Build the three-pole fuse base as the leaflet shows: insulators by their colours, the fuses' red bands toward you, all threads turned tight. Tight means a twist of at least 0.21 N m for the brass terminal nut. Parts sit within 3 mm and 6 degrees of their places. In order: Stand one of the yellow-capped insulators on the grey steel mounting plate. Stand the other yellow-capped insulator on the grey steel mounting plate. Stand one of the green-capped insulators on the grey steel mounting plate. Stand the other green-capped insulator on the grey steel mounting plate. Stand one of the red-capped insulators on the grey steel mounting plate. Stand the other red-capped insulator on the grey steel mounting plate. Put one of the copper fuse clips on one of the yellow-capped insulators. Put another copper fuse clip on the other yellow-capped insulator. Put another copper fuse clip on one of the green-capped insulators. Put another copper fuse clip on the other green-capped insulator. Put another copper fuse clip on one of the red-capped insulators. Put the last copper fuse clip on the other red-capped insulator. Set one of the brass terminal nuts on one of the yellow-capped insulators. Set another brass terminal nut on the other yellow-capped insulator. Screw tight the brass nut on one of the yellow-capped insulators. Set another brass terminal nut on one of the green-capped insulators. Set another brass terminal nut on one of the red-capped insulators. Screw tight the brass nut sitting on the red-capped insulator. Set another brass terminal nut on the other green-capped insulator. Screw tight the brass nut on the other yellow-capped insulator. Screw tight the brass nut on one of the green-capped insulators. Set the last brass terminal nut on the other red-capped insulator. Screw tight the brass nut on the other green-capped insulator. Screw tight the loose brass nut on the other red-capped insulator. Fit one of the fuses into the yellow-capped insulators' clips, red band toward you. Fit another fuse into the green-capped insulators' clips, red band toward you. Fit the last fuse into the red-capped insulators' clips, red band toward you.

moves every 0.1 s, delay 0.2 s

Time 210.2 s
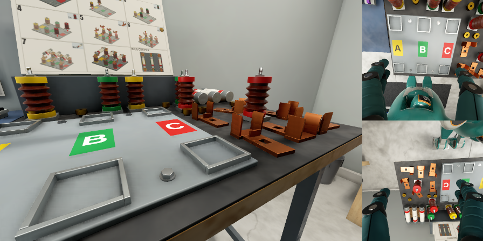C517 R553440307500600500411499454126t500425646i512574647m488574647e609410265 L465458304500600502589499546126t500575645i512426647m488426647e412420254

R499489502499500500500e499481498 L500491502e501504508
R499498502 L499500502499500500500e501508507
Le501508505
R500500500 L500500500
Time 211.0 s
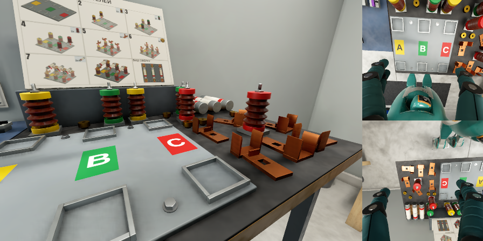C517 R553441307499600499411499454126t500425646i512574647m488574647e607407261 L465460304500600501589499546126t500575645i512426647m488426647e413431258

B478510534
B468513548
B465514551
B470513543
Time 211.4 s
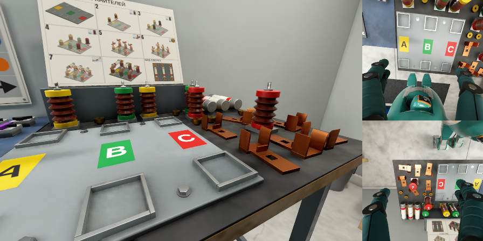C517 R553442307499600499411499454126t500425646i512574647m488574647e608407260 L465460304500600500589500546126t500575645i512426647m488426647e414430261

B483508526
hold
hold
hold
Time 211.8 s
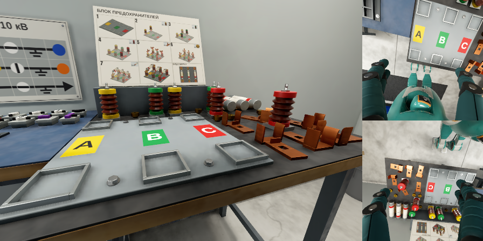C517 R553441306500600500411500454126t500425646i512574647m488574647e608407261 L465460304500600502589499546126t500575645i512426647m488426647e413431260

hold
hold
hold
hold
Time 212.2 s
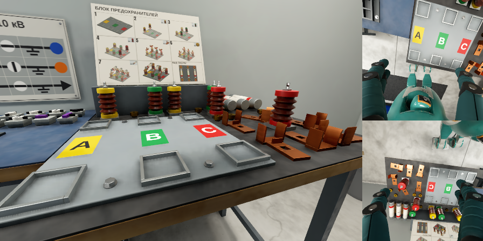C517 R553441306499600499411499454126t500425646i512574647m488574647e607407261 L465460304500600501589499546126t500575645i512426647m488426647e413431258

hold
R501501500
R503504503
R507508507499499501500e509509509
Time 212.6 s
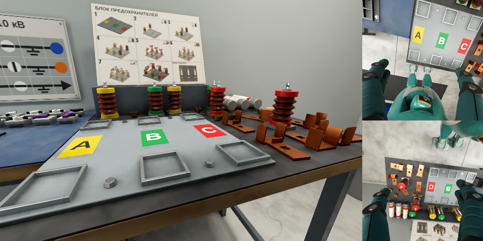C517 R553441307499600499411499454126t500425646i512574647m488574647e607407260 L465460304500600501589500546126t500575645i512426647m488426647e413431258

R510513510499498501500e514516515
R512519513499497501500e517520520
R511524515498496502500e517524524
R508528517498494501500e516528528
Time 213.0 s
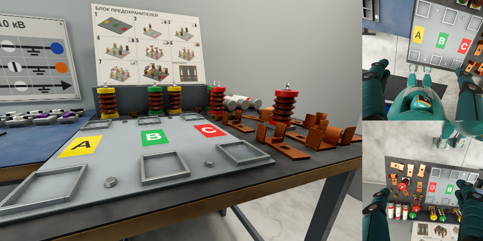C517 R557446310498600498412498452126t500425646i512574647m488574647e611411264 L465460304500600501589499546126t500575645i512426647m488426647e413430258

R504532519498493501500e513532533
R499535519499492500500e510534536
R494536518500490500500e505535537
R488536516500489500500e500536538
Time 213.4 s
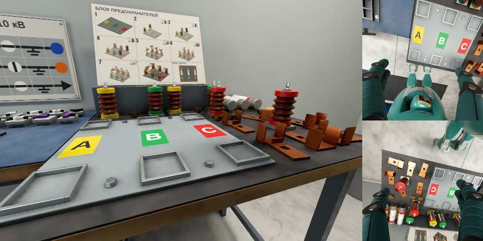C517 R559459317496600495417494444126t500425646i512574647m488574647e618423276 L465460304500600501589499546126t500575645i512426647m488426647e413431258

R482534515500488499500
R478531513502487499500
R476528509502488499500e488526531
R475523506503489499500
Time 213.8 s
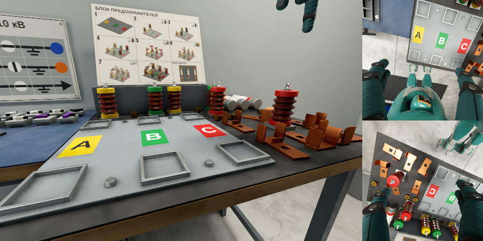C517 R553474324498600494428495430126t500425646i512574647m488574647e618439293 L465460304500600501589499546126t500575645i512426647m488426647e413431258

R476518504503490500500
R481514503502491500500
R486509502502494500500e490508512
R491505501502496500500
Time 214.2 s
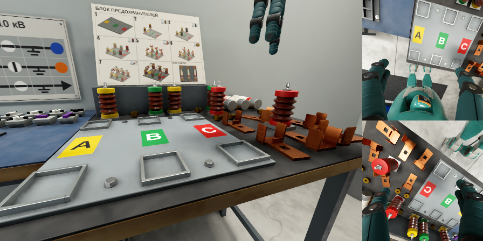C517 R543484326499600498441498419126t500425646i512574647m488574647e612449306 L465460304500600501589500546126t500575645i512426647m488426647e413431258

R496502500
hold
hold
R491501504500500501500t500507500i500494500m500494500e494501506 L492500496e493496493
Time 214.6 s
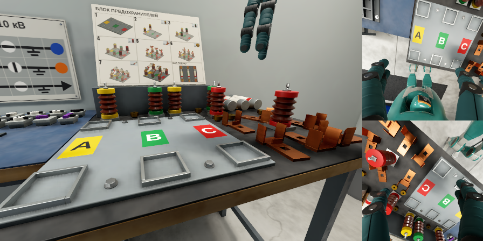C517 R540486327500600500445500416126t500425646i512574647m488574647e608452310 L465460304500600501589500546126t500575645i512426647m488426647e413431258

R480502508500499502500t500512500i500488500m500488500e485504514 L480500492e483491483
R464504514501497504500t500511500e473507522 L464500486e473483469
R450506521502495506500t500509499i500490499m500490499e464508527 L451500480e466479456
R443506524502494507500t500507500i500489500m500489500e459506526 L444500477e464487453
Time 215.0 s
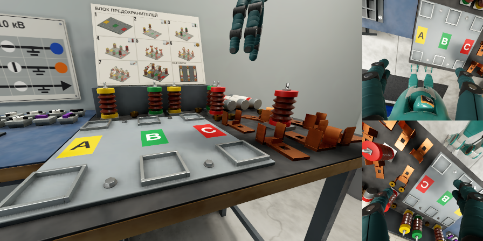C517 R534486329497600500446499416114t500434646i512565647m488565647e605453313 L459460301500600501589500546126t500575645i512426647m488426647e409429255

R442506524503494508500t500506500i500489500m500489500e458507523 L442499476e466500458
R441507525503494508500t500506500i500488500m500488500e457511520 L441499477499500500500e468508461
R441508525503493509500t500506500i500489500m500489500 L441500477e471511461
R441507525504493509500t500507500i500488500m500488500 L441500476e475510460
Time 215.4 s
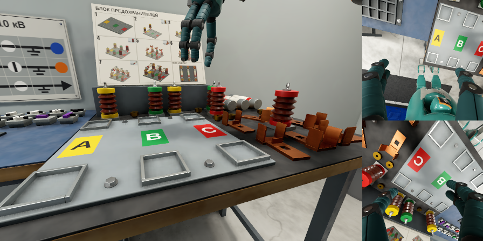C517 R509489340487599502454496411093t500442646i512553647m488553647e588456324 L435460291500600501589499546126t500575645i512426647m488426647e394423236

R441508525505493509500t500508500i500489500m500489500 L441501476
R441507525505493510500t500509500i500495500m500495500 L442499476
R441508525504493509500t500509500i500496500m500496500 L442500477
R441507526504494509500t500509500 L442500477
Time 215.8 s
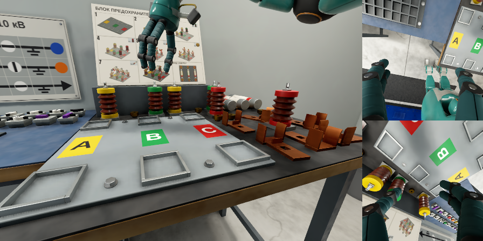C517 R483493350474596505464496407072t500450646i512540647m488540647e568461330 L409460280501600501589499546126t500575645i512426647m488426647e383429218

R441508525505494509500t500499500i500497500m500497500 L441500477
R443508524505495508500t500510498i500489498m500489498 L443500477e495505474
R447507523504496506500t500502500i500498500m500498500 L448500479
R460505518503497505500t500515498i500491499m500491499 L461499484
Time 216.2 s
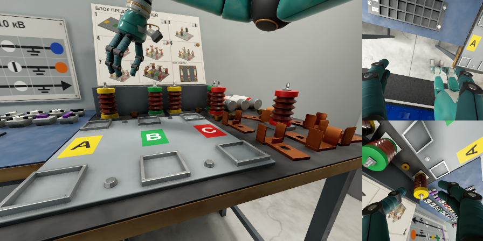C517 R456496361461592508474497403063t500457646i512537647m488537647e547465331 L383460270501600500589499546126t500575645i512426647m488426647e378434204

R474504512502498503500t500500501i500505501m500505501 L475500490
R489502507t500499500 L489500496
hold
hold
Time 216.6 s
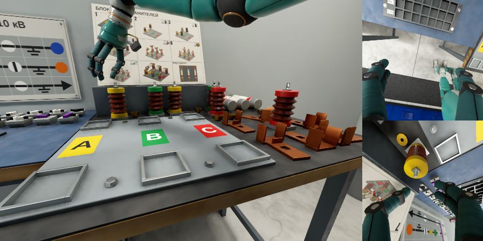C517 R441497368456590509478499402049t500466645i512532646m488532646e530464327 L368460264500600500589499546126t500575645i512426647m488426647e377435197

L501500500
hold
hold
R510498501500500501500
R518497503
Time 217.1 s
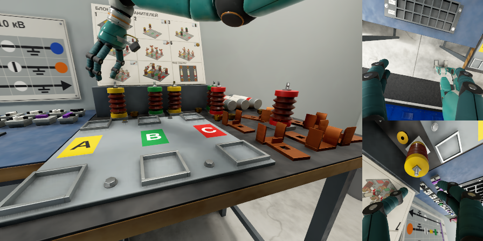C517 R440497368456589510478500402057t500462645i512537647m488537647e529464327 L368460263500600500589500546126t500575645i512426647m488426647e377435197

R518509503
R512523502
R506529501
R501524501501500500500t500504500i500496500m500496500
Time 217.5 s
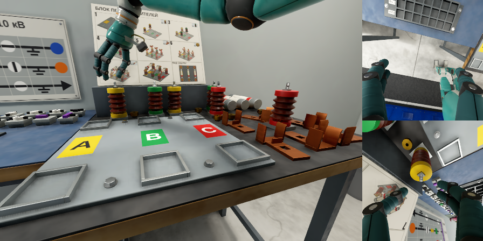C517 R446498369455589510478500402057t500462645i512537647m488537647e535466329 L368460263500600500589500546126t500575645i512426647m488426647e376435197

R500515500t500505500i500495500m500495500
R500506500i500495500m500495500
Rt500505500i500495500m500495500
Rt500505500i500499500m500495500
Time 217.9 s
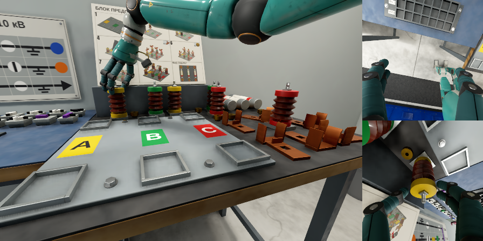C517 R448508369455589510478500402053t500465645i512534647m488534647e538471329 L368460263500600500589500546126t500575645i512426647m488426647e377435197

Rt500505500m500499500
Rt500511498i500490498m500491498
Rt500522493i500480495m500481495
Rt500531487i500473491m500473491
R500499500i500474492
R500490499t500532487i500473492m500473491
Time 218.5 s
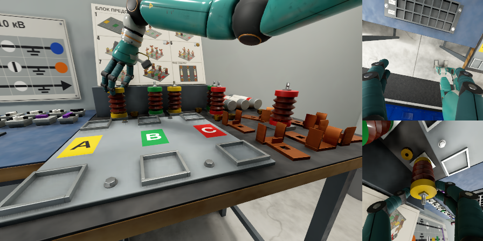C517 R448509369455589510478500402044t500470645i512531647m488531647e538471329 L368460263500600500589500546126t500575645i512426647m488426647e377435197

R501481496
R502473482
R504471466500501500500
R507477450500502500500
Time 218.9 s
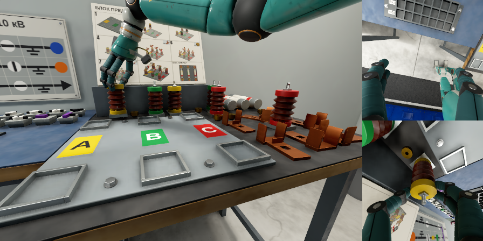C517 R448504368456589510478500403043t500470645i512530646m488531646e538470329 L368460263500600500589500546126t500575645i512426647m488426647e377435197

R508485441500502500500
R508493437500502500500
R508494435500502500500
R508495434500502500500
